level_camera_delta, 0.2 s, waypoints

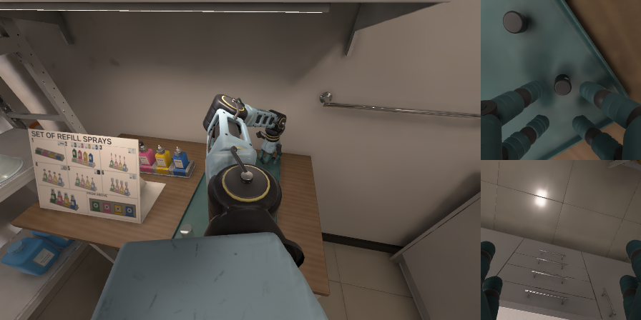R 496 253 -239, 0 100 0, -7 0 100, 112, tips 19 -66 131, 19 66 131, -19 66 131, -19 -66 131. L 135 578 641, 0 100 0, 77 0 64, 29, tips 18 24 131, 19 -21 132, -19 -19 131, -19 19 131. Base. Head 86 41. Camera 607, 0 66 75, 100 0 0

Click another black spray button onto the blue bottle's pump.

R500500500500500500500t500500500i500500500m500500500r500500500 L501500500499501500497t500498500i500499500m500498500r500501500 B500500500 E499500
